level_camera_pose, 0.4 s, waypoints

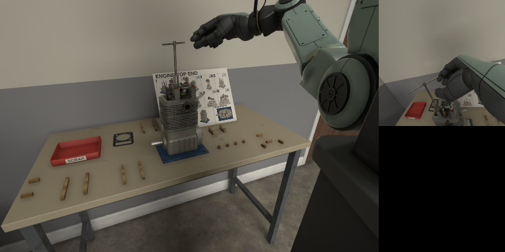R 29 35 672, -86 50 -6, -18 -21 96, 20, tips 20 37 149, 31 76 150, 9 75 150, -14 49 79. Base. Camera 1218, -1 45 90, 100 1 0
R507509418414550494482479596020t500500500i500500500m500500500r500500500 B500500500

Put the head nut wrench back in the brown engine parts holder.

R505520418401506490490497599019
